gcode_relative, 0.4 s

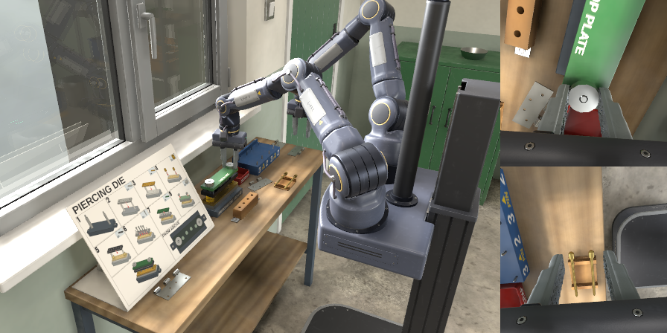R 401 -339 171, 0 0 -100, -100 1 0, 40. L 563 -71 122, 0 0 -100, 98 20 0, 29. Base. Camera -135 1178 862, 39 -79 -46, -89 -45 1

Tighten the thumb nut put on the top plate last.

T2 G91 G1 X-0.3 Y-0.2 Z-0.1 A0.1 B0.2 C-47.1 S0.0
